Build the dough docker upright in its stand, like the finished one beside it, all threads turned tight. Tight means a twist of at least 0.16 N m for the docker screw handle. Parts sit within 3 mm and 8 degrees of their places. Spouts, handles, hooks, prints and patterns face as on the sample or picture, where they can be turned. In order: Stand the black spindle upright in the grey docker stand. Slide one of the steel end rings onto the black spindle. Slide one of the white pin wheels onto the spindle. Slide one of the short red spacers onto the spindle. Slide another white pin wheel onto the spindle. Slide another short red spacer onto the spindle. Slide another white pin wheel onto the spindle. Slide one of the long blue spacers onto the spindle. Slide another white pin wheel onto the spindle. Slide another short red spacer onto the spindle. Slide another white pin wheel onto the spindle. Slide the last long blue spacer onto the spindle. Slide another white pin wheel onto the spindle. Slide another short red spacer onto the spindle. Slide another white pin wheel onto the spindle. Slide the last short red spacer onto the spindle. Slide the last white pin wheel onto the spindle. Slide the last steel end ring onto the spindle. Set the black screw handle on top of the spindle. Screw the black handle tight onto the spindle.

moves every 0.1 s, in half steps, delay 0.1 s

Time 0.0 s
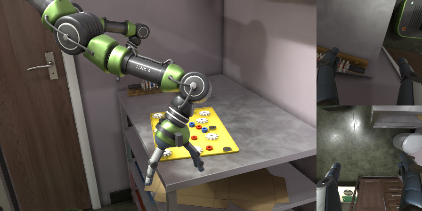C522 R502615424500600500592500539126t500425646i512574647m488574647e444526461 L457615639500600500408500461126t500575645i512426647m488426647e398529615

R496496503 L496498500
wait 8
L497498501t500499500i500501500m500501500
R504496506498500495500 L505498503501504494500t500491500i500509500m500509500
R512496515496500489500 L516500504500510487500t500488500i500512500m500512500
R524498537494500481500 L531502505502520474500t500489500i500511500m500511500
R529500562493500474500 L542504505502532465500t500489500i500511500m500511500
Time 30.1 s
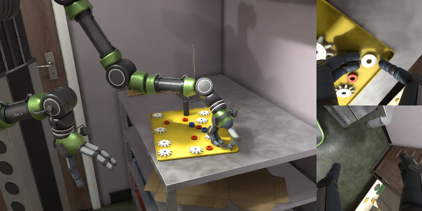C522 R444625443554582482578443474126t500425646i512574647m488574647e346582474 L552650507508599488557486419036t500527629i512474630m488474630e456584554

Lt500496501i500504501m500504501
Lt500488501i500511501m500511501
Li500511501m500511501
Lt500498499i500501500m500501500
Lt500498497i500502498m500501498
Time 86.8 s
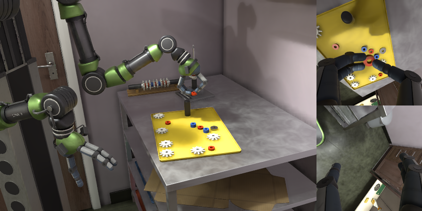C522 R444625443554582482578443474126t500425646i512574647m488574647e346582474 L530611567514599495594485469012t500515628i512486630m488485631e428594569

L511420629502484501500
L510422631502482501500
L512424632500482500500
L511426633500482500500
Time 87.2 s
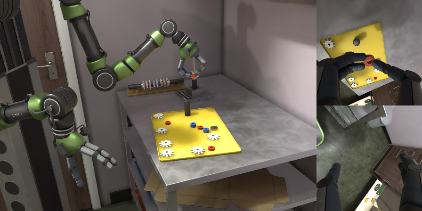C522 R444625443554582482578443474126t500425646i512574647m488574647e346582474 L532600585514599496596485477012t500515628i512486630m488485631e436592573

L510430635500482500500
L509432637503482499500
L509434637503482499500
L511436638503482499500
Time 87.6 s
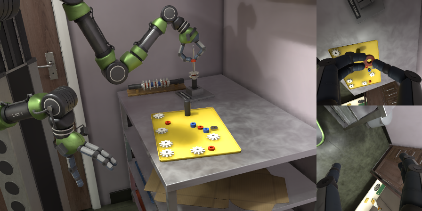C522 R444625443554582482578443475126t500425646i512574647m488574647e346582474 L534588610515599497598485488012t500515628i512486630m488485631e448587585

L510440640502482501500
L512446636500484500500
L510454631500484500500
L507464611500486500500
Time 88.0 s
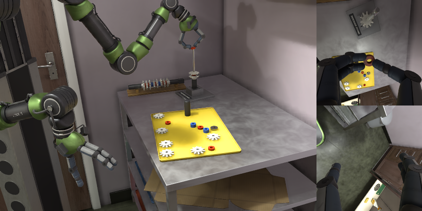C522 R444625443554582482578443475126t500425646i512574647m488574647e346582474 L536580630514599499599486496012t500515628i512486630m488485631e455582594

L504474585503490499500
L502482555503494499500
hold
hold
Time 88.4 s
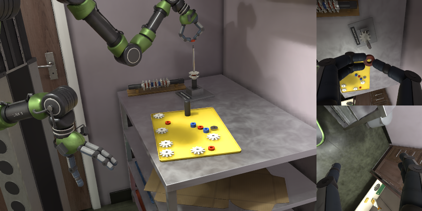C522 R444625443554582482578443475126t500425646i512574647m488574647e346582474 L538575645514599500599486502012t500515628i512486630m488485631e459576603

hold
hold
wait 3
L496496496
hold
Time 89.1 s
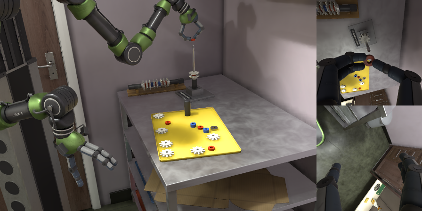C522 R444625443554582482578443475126t500425646i512574647m488574647e346582474 L538575647515599501599485503012t500515628i512486630m488485631e459575603

hold
hold
L499506506t500492495i500504498m500507496
L501514516
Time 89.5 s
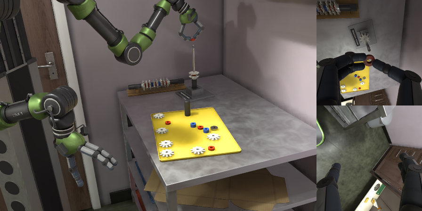C522 R444625443554582482578443475126t500425646i512574647m488574647e346582474 L538575647515599501599485503012t500515628i512486630m488485631e459575603

L503522517
L501522512502500501500
L498524504
L496522498
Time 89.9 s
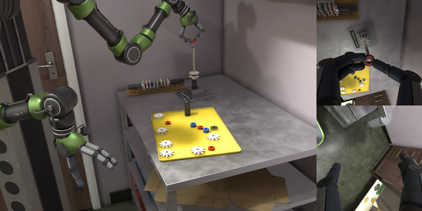C522 R444625443554582482578443475126t500425646i512574647m488574647e346582474 L538579649514599501599486503012t500514628i512486630m488484631e459576603

L497526496
L499530497500500500500
L498536499496500500500
L498542499489500499500
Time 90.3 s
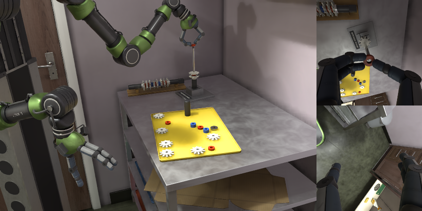C522 R444625443554582482578443475126t500425646i512574647m488574647e346582474 L538584649514599501599486503012t500514628i512486630m488484631e457577602

L497550501476500499500
L496558503464500500500
L496560503456500498500
L498560504453500499500
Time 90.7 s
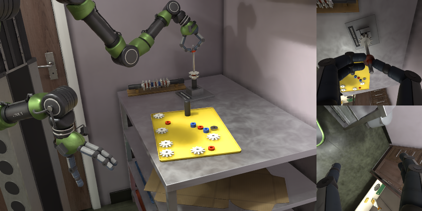C522 R444625443554582482578443475126t500425646i512574647m488574647e346582474 L538593649514598484599487505012t500514628i512486630m488484631e455577604

L496558503459498497500
L497556501467498499500
L496564500i500503499
L498572499489500499500
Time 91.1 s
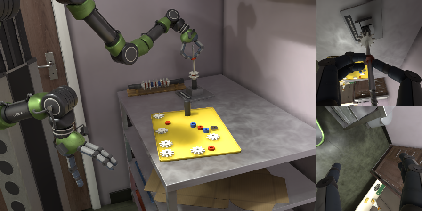C522 R444625443554582482578443475126t500425646i512574647m488574647e346582474 L538601649514593466599487508012t500514628i512486630m488484631e455576607

L496572498
L498564499
L496548498
L498536499t500494497i500503500m500506497
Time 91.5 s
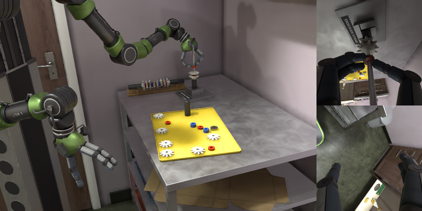C522 R444625443554582482578443475126t500425646i512574647m488574647e346582474 L538612649515592463599488508012t500514628i512486630m488484631e453577607

L496520498t500498499i500501500m500502499
Lt500501500i500499500m500499500
Lt500502500i500498500m500498500
L496498498t500504500i500496500m500496500
